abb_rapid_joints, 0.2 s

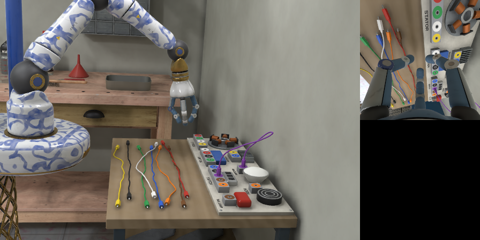R joints -50 36 -26 96 17 44 41, 517 265 130, 16 3 -99, 91 -38 13, 29, tips 0 -23 147, 19 11 147, -19 12 147. Torso joints 529. Base. Camera 665 -1264 562, -10 96 -27, 99 13 6
MoveAbsJ [-50.5,35.6,-26.0,95.6,17.3,43.9,40.6], vmax, fine, tool0;
g_MoveTo 29.1;
Set_thumb [0.0,-22.8,146.7];
Set_index [19.2,11.3,146.8];
Set_middle [-19.3,11.7,146.8];
Set_torso [529.5];
Set_base [0.0,0.0,0.0];

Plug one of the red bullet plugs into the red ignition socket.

MoveAbsJ [-55.1,39.0,-26.1,95.2,19.8,44.9,50.7], vmax, fine, tool0;
g_MoveTo 29.7;
Set_thumb [0.0,-23.4,147.3];
Set_index [19.6,11.7,146.9];
Set_middle [-19.6,12.0,146.9];
